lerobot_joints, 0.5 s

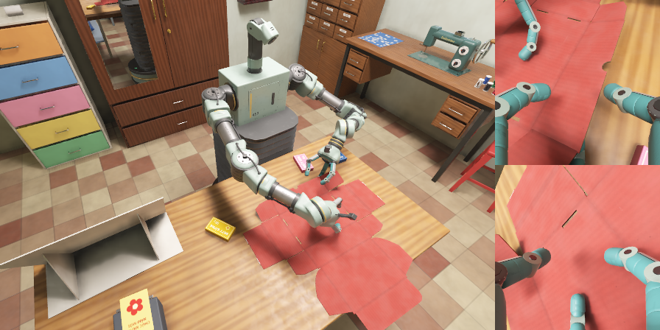R joints 84 15 -88 41 -80 91 -110, 633 -32 30, -12 66 -74, 16 -72 -67, 66, tips 0 -41 146, 36 21 147, -34 20 146. L joints 54 40 -54 121 -126 72 -83, 472 26 53, 25 -74 -63, -72 -57 39, 67, tips 0 41 146, 36 -21 146, -37 -21 147. Torso joints 223. Base. Camera 942 -610 876, -59 37 -71, 53 85 1
{"right_j1.pos": 83.8, "right_j2.pos": 15.1, "right_j3.pos": -88.1, "right_j4.pos": 41.1, "right_j5.pos": -79.5, "right_j6.pos": 91.1, "right_j7.pos": -110.1, "right_grip.pos": 46, "right_thumb_x.pos": 0.0, "right_thumb_y.pos": -41.4, "right_thumb_z.pos": 146.5, "right_index_x.pos": 36.2, "right_index_y.pos": 20.7, "right_index_z.pos": 146.9, "right_middle_x.pos": -34.2, "right_middle_y.pos": 20.2, "right_middle_z.pos": 146.1, "left_j1.pos": 53.9, "left_j2.pos": 39.9, "left_j3.pos": -54.3, "left_j4.pos": 120.8, "left_j5.pos": -126.4, "left_j6.pos": 71.7, "left_j7.pos": -83.2, "left_grip.pos": 47, "left_thumb_x.pos": 0.0, "left_thumb_y.pos": 40.8, "left_thumb_z.pos": 146.5, "left_index_x.pos": 35.7, "left_index_y.pos": -20.7, "left_index_z.pos": 146.1, "left_middle_x.pos": -36.9, "left_middle_y.pos": -20.8, "left_middle_z.pos": 146.8, "t1.pos": 222.8, "forward.pos": 0.0, "left.pos": 0.0, "turn_left.pos": 0.0}

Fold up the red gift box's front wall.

{"right_j1.pos": 82.4, "right_j2.pos": 15.0, "right_j3.pos": -88.2, "right_j4.pos": 40.9, "right_j5.pos": -79.7, "right_j6.pos": 90.2, "right_j7.pos": -109.8, "right_grip.pos": 69, "right_thumb_x.pos": 0.0, "right_thumb_y.pos": -41.4, "right_thumb_z.pos": 146.9, "right_index_x.pos": 42.2, "right_index_y.pos": 38.8, "right_index_z.pos": 146.0, "right_middle_x.pos": -59.7, "right_middle_y.pos": 41.7, "right_middle_z.pos": 146.1, "left_j1.pos": 56.8, "left_j2.pos": 38.2, "left_j3.pos": -51.1, "left_j4.pos": 118.3, "left_j5.pos": -125.1, "left_j6.pos": 73.8, "left_j7.pos": -83.0, "left_grip.pos": 39, "left_thumb_x.pos": 0.0, "left_thumb_y.pos": 40.6, "left_thumb_z.pos": 146.4, "left_index_x.pos": 35.9, "left_index_y.pos": -20.8, "left_index_z.pos": 146.1, "left_middle_x.pos": -34.5, "left_middle_y.pos": -21.0, "left_middle_z.pos": 146.1, "t1.pos": 222.4, "forward.pos": 0.0, "left.pos": 0.1, "turn_left.pos": 0.0}
